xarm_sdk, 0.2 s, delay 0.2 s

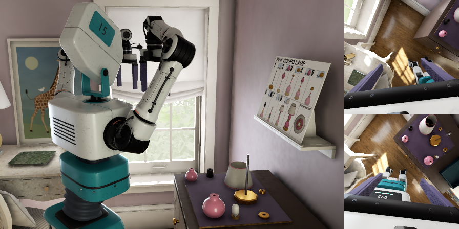R 294 -78 1333, 0 0 -100, 0 -100 0, 128. L 438 314 1296, 0 0 -100, 0 -100 0, 128. Base. Camera -514 -1009 1544, 67 70 -25, 72 -70 0
right.set_servo_cartesian([294.3, -78.2, 1332.5, -179.9, 0.0, 0.0])
right.set_gripper_position(850)
left.set_servo_cartesian([437.9, 313.5, 1295.6, -180.0, 0.1, 0.0])
left.set_gripper_position(850)
base.move(0.0, 0.0, 0.0)

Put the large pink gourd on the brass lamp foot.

right.set_servo_cartesian([301.0, -103.1, 1305.6, -180.0, -0.1, -0.5])
left.set_servo_cartesian([437.6, 313.6, 1295.6, -180.0, 0.0, 0.0])
base.move(0.1, 0.0, 0.0)
